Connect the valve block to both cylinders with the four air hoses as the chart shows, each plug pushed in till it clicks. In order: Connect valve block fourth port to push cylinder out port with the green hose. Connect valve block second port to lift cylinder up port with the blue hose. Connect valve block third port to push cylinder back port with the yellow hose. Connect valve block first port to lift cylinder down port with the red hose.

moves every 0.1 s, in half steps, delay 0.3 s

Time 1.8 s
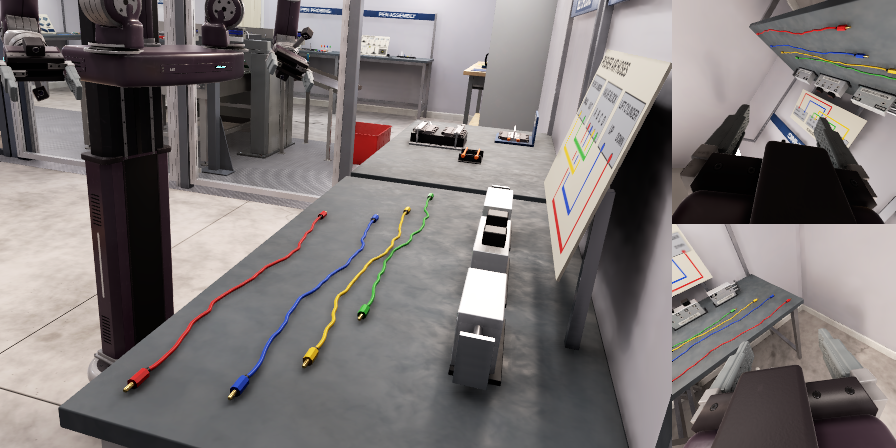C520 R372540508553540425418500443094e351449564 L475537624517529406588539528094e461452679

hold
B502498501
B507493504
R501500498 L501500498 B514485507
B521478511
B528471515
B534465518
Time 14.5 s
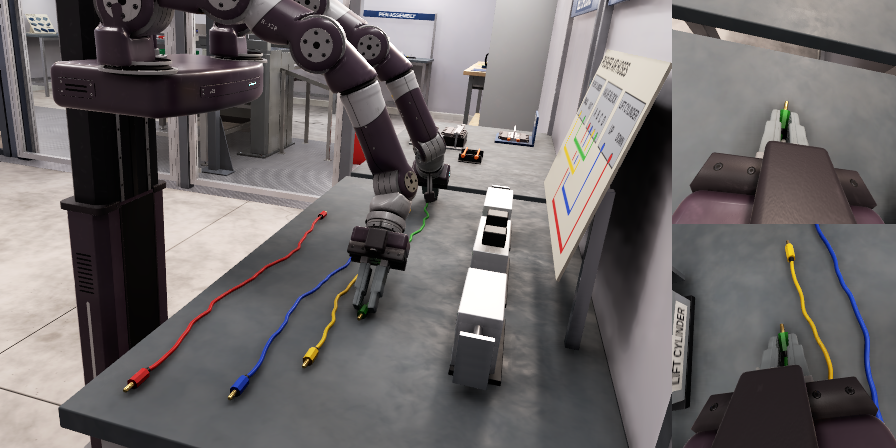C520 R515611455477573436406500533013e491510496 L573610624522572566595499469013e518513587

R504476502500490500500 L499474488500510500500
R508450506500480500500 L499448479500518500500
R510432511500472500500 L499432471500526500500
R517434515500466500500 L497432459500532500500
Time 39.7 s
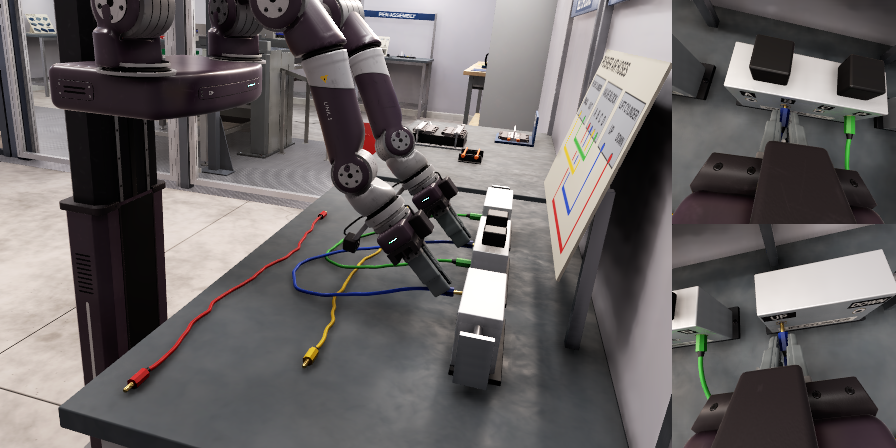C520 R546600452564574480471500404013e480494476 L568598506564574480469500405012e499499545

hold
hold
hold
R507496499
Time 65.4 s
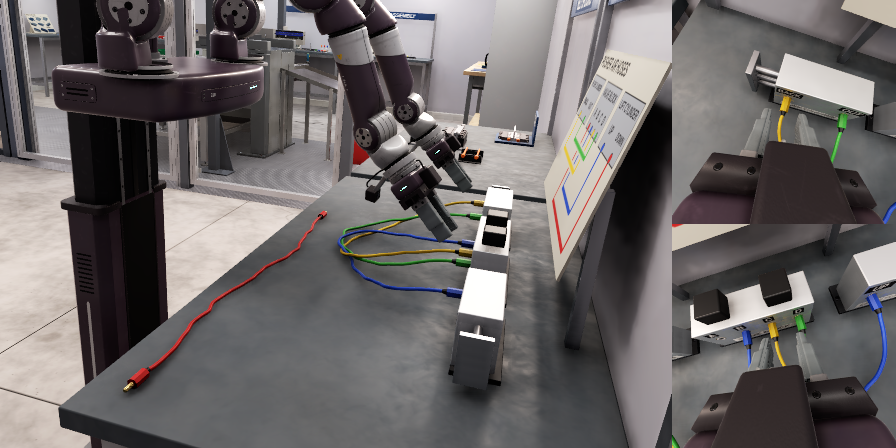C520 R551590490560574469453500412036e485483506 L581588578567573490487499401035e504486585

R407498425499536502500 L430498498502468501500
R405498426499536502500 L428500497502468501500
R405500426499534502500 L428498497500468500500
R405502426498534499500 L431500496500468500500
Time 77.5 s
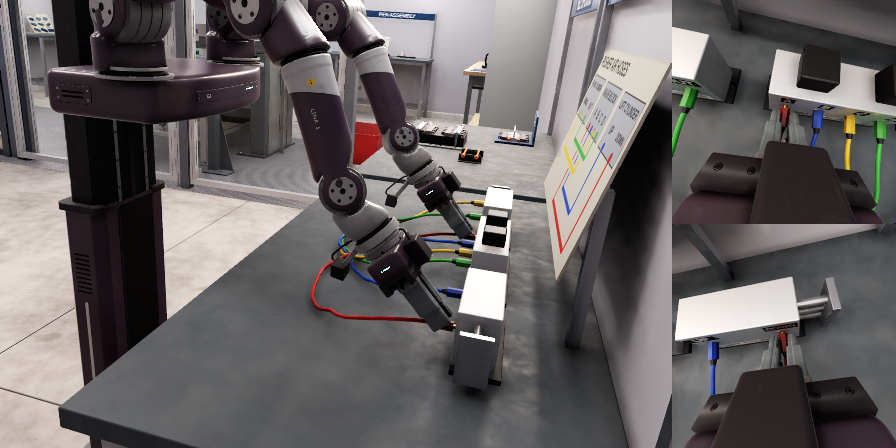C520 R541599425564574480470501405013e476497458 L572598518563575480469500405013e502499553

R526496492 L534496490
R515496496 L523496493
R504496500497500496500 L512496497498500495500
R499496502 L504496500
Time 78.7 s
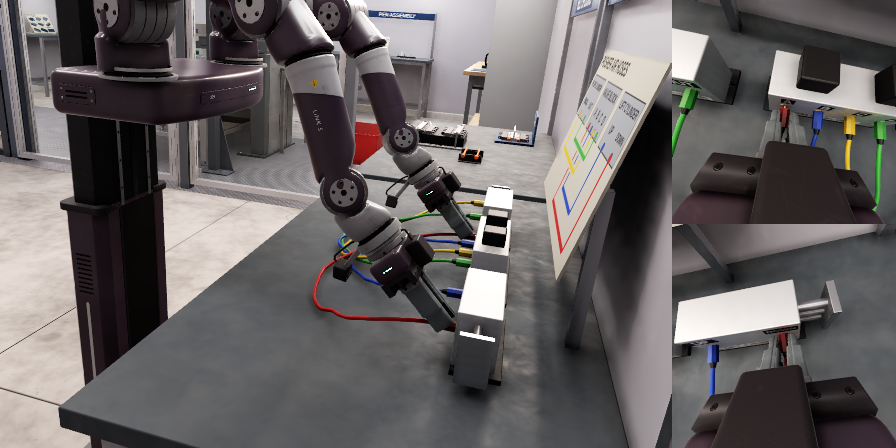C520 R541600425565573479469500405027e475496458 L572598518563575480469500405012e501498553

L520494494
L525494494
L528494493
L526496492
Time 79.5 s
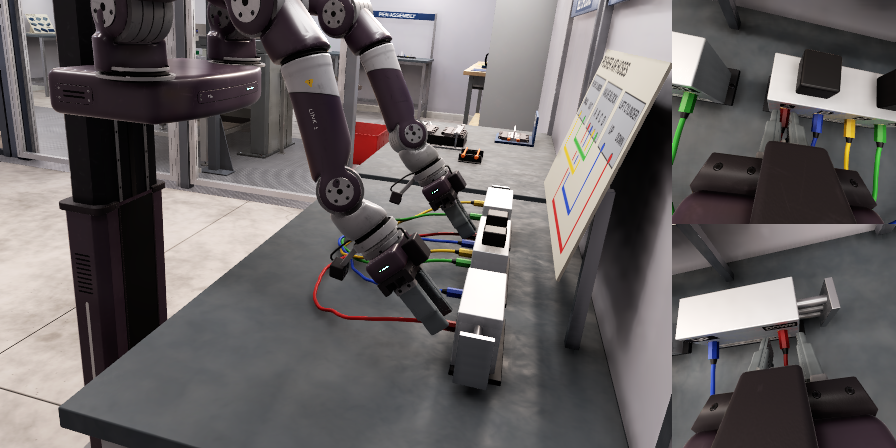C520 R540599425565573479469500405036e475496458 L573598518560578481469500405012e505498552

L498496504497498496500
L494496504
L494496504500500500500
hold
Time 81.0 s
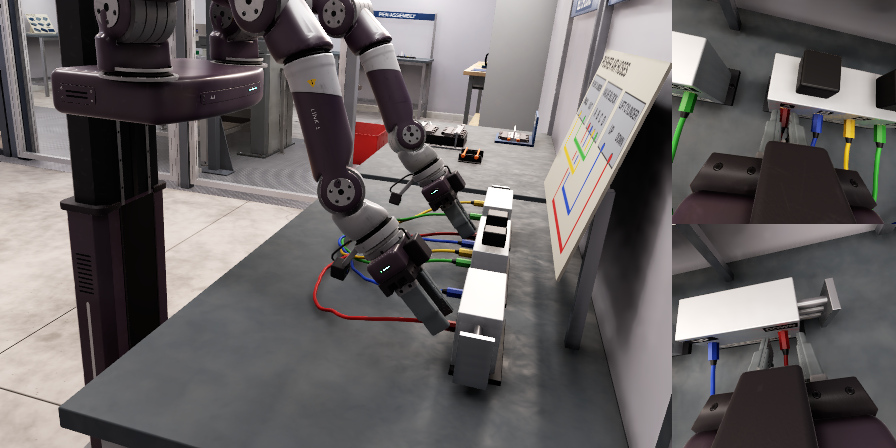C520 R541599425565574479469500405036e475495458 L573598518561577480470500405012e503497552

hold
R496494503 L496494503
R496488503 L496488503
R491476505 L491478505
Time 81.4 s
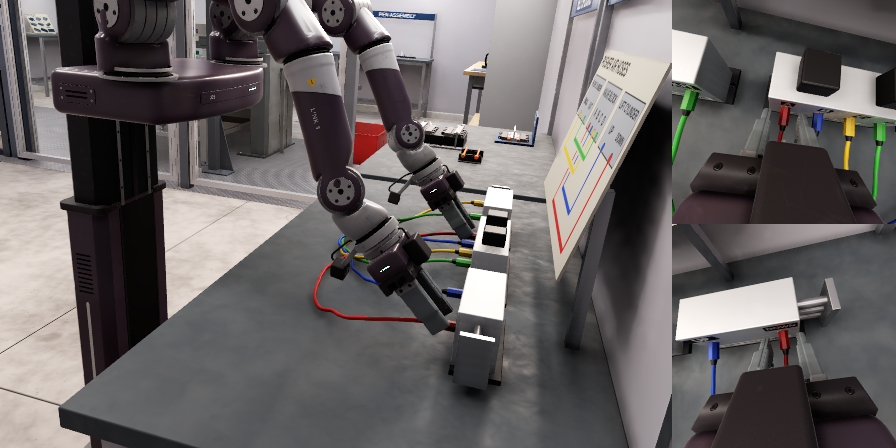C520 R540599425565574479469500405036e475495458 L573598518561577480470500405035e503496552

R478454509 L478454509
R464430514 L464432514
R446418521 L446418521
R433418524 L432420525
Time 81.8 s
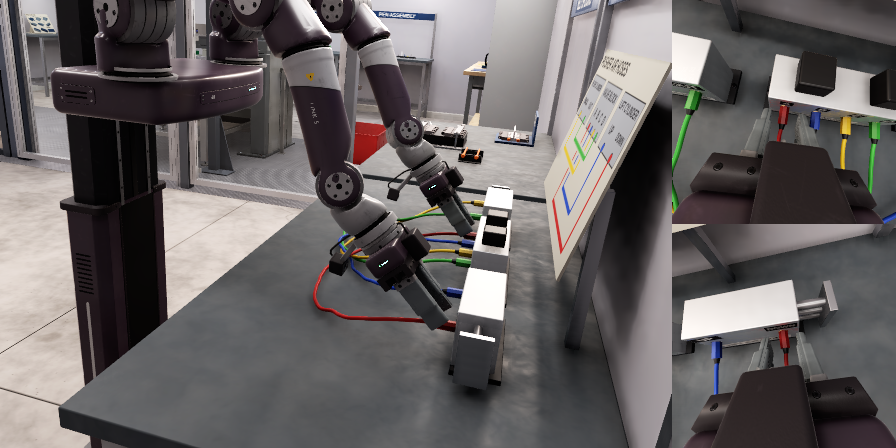C520 R540597425565574479469500405036e474493458 L572595518561577480470500405035e502494552

R431428525 L430428526
R436440523 L438442523
R454458518 L454458518
R471474510 L472474513
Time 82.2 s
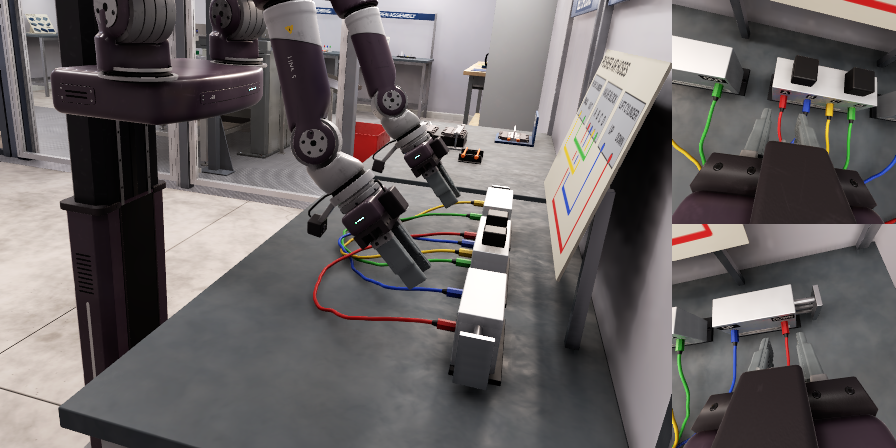C520 R530582429565573479469500405036e468476460 L562580522561577480469500405035e494478555

R486488507 L488488507
L496496505
hold
hold
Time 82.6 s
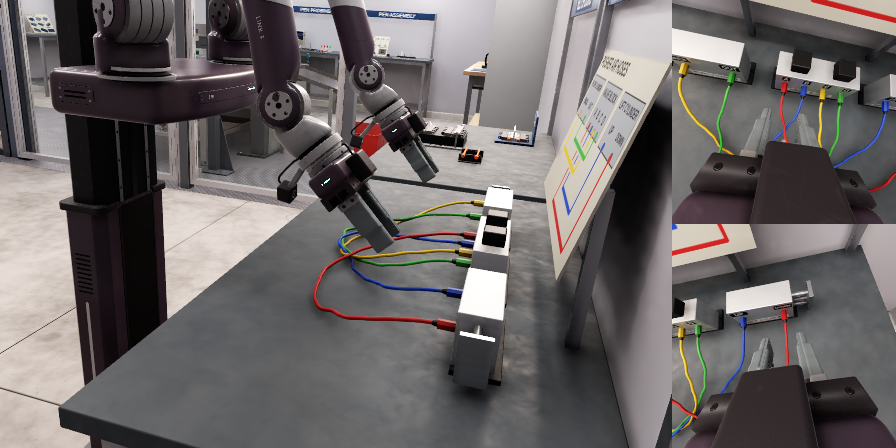C520 R519572432565573479469500405036e461465462 L552570525561577480469500405035e487466558

hold
hold
L497498501
hold
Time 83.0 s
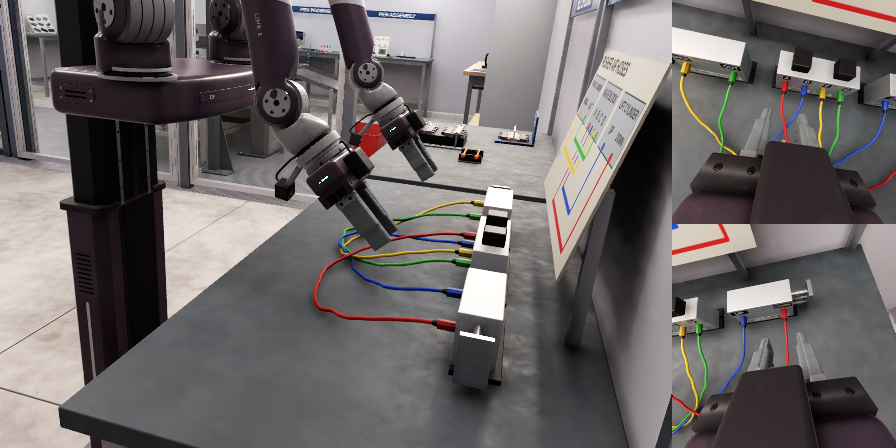C520 R519572432565574479469500405036e461465462 L551570525561577480470500405035e487466558

hold
R499498502
hold
hold
hold
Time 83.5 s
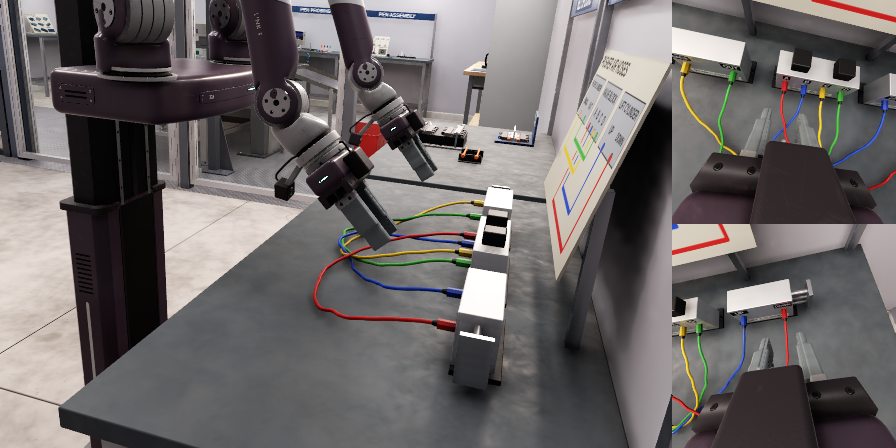C520 R519572432565574479469500405036e461465462 L551570525561577481470500405035e487466558

hold
hold
hold
hold
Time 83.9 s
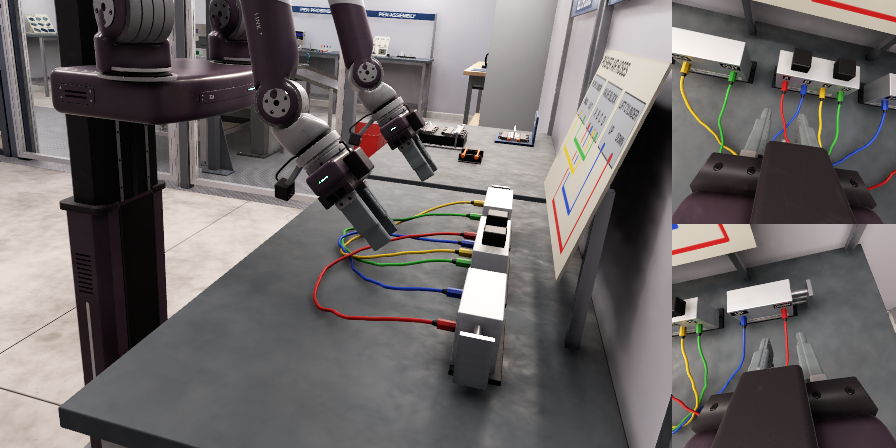C520 R519572432565574479469500405036e461465462 L551570525561577480470500405035e487466558

hold
hold
hold
hold
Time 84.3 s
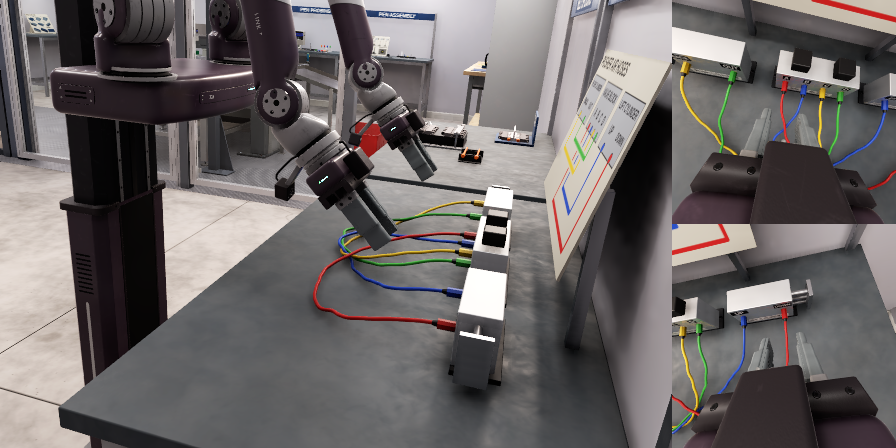C520 R519572432565574479469500405036e461465462 L551570525561577480470500405035e487466558

done
